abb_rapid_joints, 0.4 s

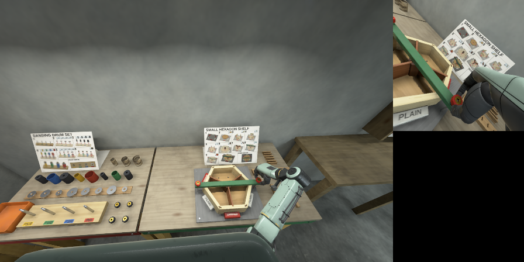R joints -39 26 83 34 -93 -61, 453 459 131, 0 0 -100, -28 96 0, 10, tips 19 35 148, 21 77 150, 8 52 78, -13 50 70. Torso joints 754. Base. Head 86 42. Camera 36 84 902, 5 74 -67, 100 -7 0
MoveAbsJ [-39.2,26.4,83.3,33.7,-92.8,-60.5], vmax, fine, tool0;
g_MoveTo 10.3;
Set_thumb [19.1,35.2,148.1];
Set_index [20.6,76.8,149.5];
Set_middle [8.4,52.5,77.6];
Set_ring [-13.3,49.6,69.7];
Set_torso [754.5];
Set_base [0.0,0.0,0.0];
Set_head [86.0,42.0];

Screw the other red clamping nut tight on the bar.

MoveAbsJ [-39.7,23.9,87.5,31.1,-90.2,-53.2], vmax, fine, tool0;
g_MoveTo 0.0;
Set_thumb [23.7,71.6,133.3];
Set_index [27.8,41.3,133.8];
Set_middle [8.4,53.5,76.0];
Set_ring [-13.3,52.3,67.1];
Set_head [85.9,42.0];
